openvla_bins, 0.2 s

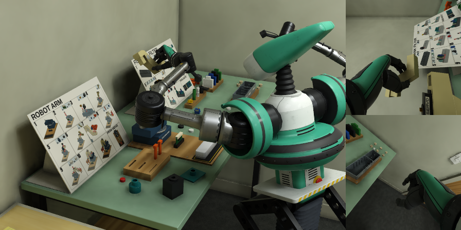R 495 -209 2127, -1 91 41, 40 -37 84, 29, tips 15 17 124, 15 77 125, 6 44 74, -10 40 66, -21 39 60. L -71 -210 1964, -79 29 54, -15 76 -64, 26, tips 15 -26 124, 24 -66 125, 6 -67 125, -10 -42 56, -22 -41 51. Base. Camera 910, 2 -91 -41

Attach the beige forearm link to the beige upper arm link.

128 128 128 128 128 128 78 128 128 128 128 128 128 128 128 128 128 128 128 128 128 128 135 124 127 133 122 142 29 128 128 128 128 128 128 128 128 128 128 128 128 128 128 128 128 128 128
